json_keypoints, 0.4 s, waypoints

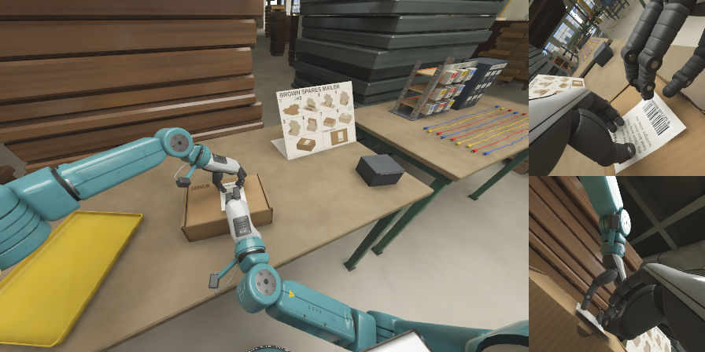R 485 -21 940, 85 -1 -53, 53 2 85, 20, tips 15 29 124, 21 65 125, 4 65 125. L 574 -20 918, 9 -3 -100, -11 99 -4, 31, tips 17 -24 124, 22 -70 126, 4 -70 125. Base. Head -15 42. Camera 163 -22 1327, 71 -19 -67, -26 -97 0
{"right": {"points": [382.8, -19.7, 1003.1, 474.1, -21.6, 922.7, 495.4, -20.6, 956.9], "thumb": [14.9, 29.3, 124.0], "index": [20.9, 64.6, 125.2], "middle": [3.8, 64.6, 125.3]}, "left": {"points": [562.9, -16.9, 1037.8, 571.4, 5.3, 917.4, 577.0, -45.8, 919.3], "thumb": [17.5, -23.6, 124.1], "index": [21.6, -70.2, 125.8], "middle": [4.1, -69.7, 124.9]}, "base": [0.0, 0.0, 0.000], "head": [-0.261, 0.741]}

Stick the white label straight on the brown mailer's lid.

{"right": {"points": [383.8, -30.9, 1006.2, 473.1, -32.9, 922.7, 498.3, -31.8, 963.1], "thumb": [14.9, 22.3, 124.0], "index": [20.9, 70.6, 125.2], "middle": [3.8, 70.6, 125.3]}, "left": {"points": [563.8, -14.3, 1028.0, 571.5, 8.0, 907.4, 577.3, -45.4, 909.8], "thumb": [14.9, -20.5, 125.5], "index": [20.8, -69.8, 125.3], "middle": [4.1, -69.8, 124.8]}, "base": [-0.5, -0.3, 0.000]}
